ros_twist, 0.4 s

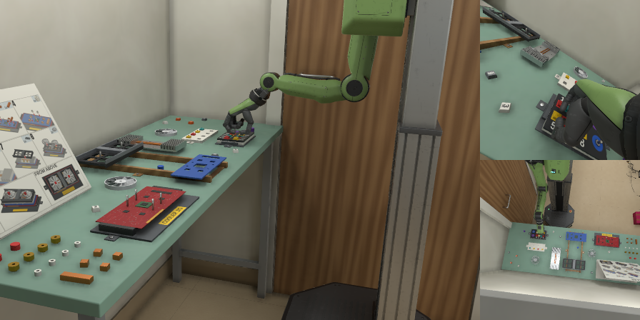R 475 -114 33, 0 8 -100, 100 0 0, 6, tips 17 32 106, 18 63 108, 6 43 74, -10 40 66. Base. Camera -4 1564 454, 26 -92 -28, -96 -28 3

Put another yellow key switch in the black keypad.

twist: {linear: {x: 0.172, y: 0.012, z: -0.006}, angular: {x: 0.01, y: -0.09, z: 0.00}}
gripper: {position: 0.006}
thumb: {thumb_x: 0.000, thumb_y: 0.000, thumb_z: 0.000}
index: {index_x: 0.000, index_y: 0.000, index_z: 0.000}
middle: {middle_x: 0.000, middle_y: 0.000, middle_z: 0.000}
ring: {ring_x: 0.000, ring_y: 0.000, ring_z: 0.000}
cmd_vel: {linear: {x: 0.000, y: 0.000}, angular: {z: 0.000}}
